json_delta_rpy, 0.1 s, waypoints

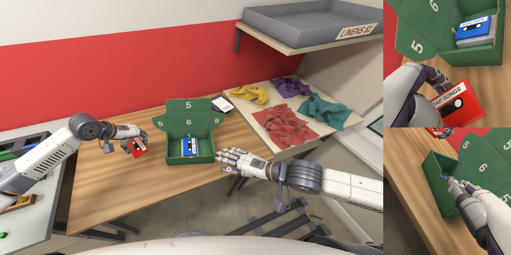R 343 -186 835, 13 15 -98, 64 74 20, 29, tips 56 104 74, 27 144 97, 4 153 102, -18 144 98, -40 123 85. L 488 214 842, -1 0 -100, -62 78 0, 59, tips 15 -7 124, 24 -81 126, 7 -82 125, -10 -43 56, -22 -42 51. Base. Camera 127 -4 1379, 64 -3 -76, -5 -100 0

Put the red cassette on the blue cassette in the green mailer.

{"right": {"position": {"x": 0.0, "y": -0.4, "z": 0.0}, "grip": 0.30, "thumb": {"thumb_x": 0.1, "thumb_y": -0.2, "thumb_z": 0.5}, "index": {"index_x": -0.1, "index_y": 0.0, "index_z": 0.1}, "middle": {"middle_x": 0.1, "middle_y": 0.0, "middle_z": -0.1}, "ring": {"ring_x": -0.1, "ring_y": 0.1, "ring_z": -0.2}, "little": {"little_x": -0.1, "little_y": 0.0, "little_z": 0.0}}, "left": {"position": {"x": 3.2, "y": -62.0, "z": 1.9}, "rotation": {"roll": 0.1, "pitch": 0.0, "yaw": -14.0}, "grip": 0.47, "thumb": {"thumb_x": 0.1, "thumb_y": -14.5, "thumb_z": -0.9}, "index": {"index_x": -0.2, "index_y": 6.7, "index_z": -1.1}, "middle": {"middle_x": -0.2, "middle_y": 8.2, "middle_z": -1.3}, "ring": {"ring_x": -0.1, "ring_y": -0.3, "ring_z": -0.2}, "little": {"little_x": 0.4, "little_y": 0.0, "little_z": 0.0}}, "base": {"forward": 0.0, "left": -0.2, "turn_left": 0.0}}
